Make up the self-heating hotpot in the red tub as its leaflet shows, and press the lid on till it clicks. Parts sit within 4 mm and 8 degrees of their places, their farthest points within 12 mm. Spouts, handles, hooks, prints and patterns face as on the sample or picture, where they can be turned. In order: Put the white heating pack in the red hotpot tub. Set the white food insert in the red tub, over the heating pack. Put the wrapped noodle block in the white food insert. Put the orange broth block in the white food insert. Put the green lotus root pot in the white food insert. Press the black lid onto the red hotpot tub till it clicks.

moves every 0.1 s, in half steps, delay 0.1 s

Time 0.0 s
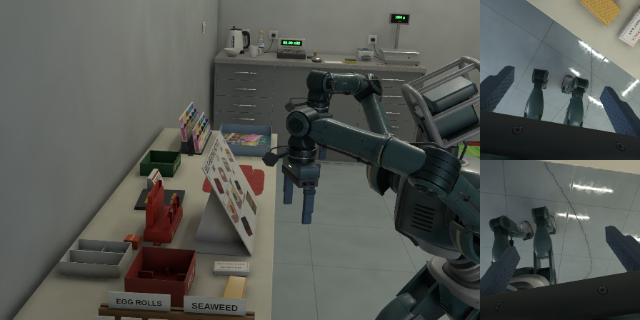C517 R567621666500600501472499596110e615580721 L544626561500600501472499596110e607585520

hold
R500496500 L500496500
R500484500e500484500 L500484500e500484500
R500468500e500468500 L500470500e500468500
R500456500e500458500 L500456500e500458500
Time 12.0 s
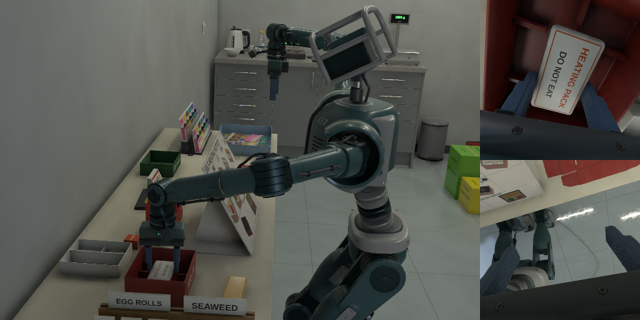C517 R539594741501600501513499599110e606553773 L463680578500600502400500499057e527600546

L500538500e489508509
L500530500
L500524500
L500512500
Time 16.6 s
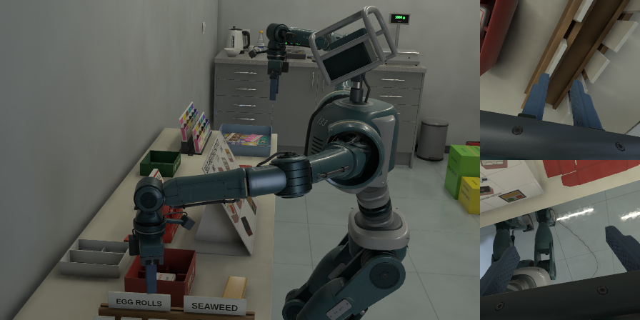C517 R540594741501600501513499599110e606553773 L463659526500600501522501403028e537596538

B518478466
B522472457
B524468451
B524467450
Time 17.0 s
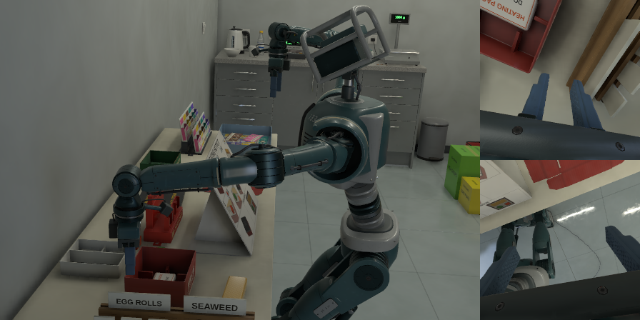C517 R542594756501600501522499597110e611553781 L445659550500600501513501401028e520596554

B524468451
B522471456
B518476463
B513482473
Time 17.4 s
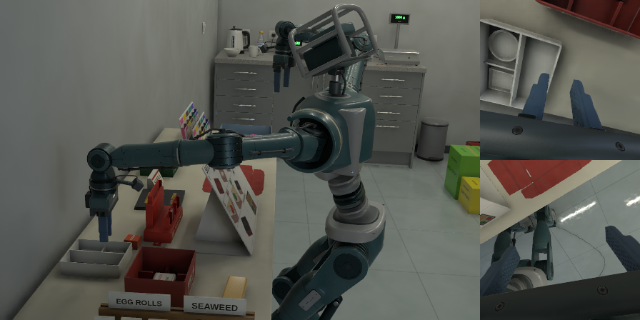C517 R549594779501600500536499593110e622553794 L423659589500600501498501400028e498596582

B508490484
hold
L500502497500500500500
hold
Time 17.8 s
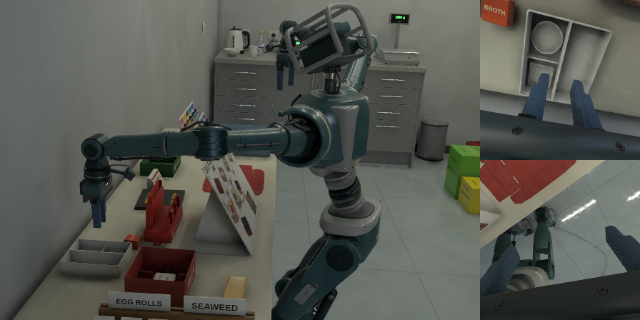C517 R553594788501600500541499591110e626553798 L416659605500600501492501400028e491596594

hold
hold
hold
hold
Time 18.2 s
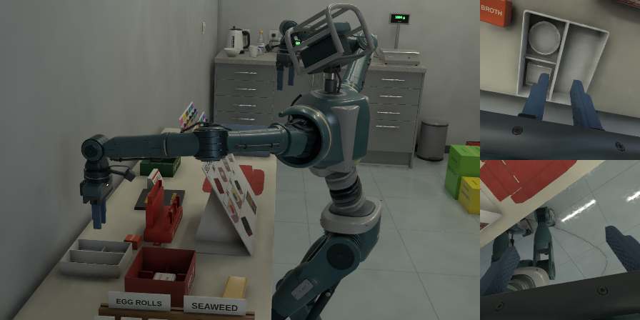C517 R553594787501600501541499591110e626553798 L417659604500600501493501400028e491596593

L497518500
L494540502
L490562504
L487574503
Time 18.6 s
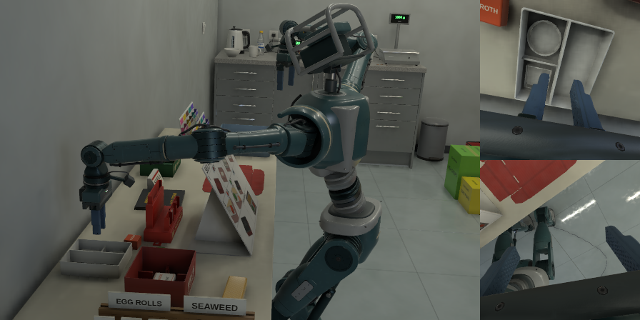C517 R553594787501600501541499591110e626553798 L416665604500600501493501400028e490597594

L490574501
L496566501
L499548501
L500530500500500500489
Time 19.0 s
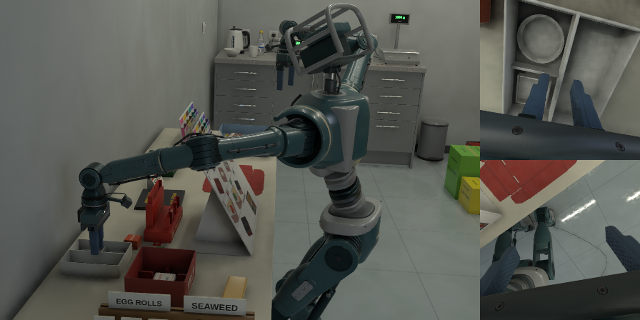C517 R553594787501600501541499591110e626553798 L414681605500600501493501400028e486605600

L500516500
L500508500
hold
hold
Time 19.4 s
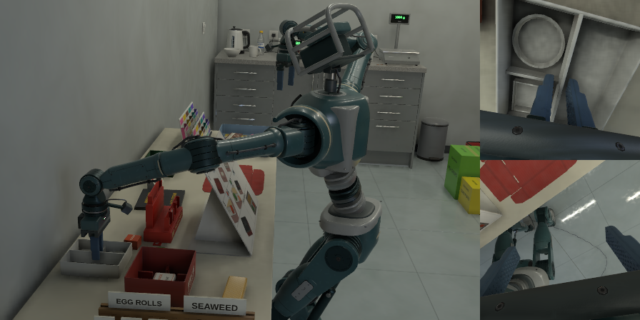C517 R553594787501600501541499591110e626553798 L414683605500600501493501400017e486606600

L500498500500500500482
hold
hold
hold
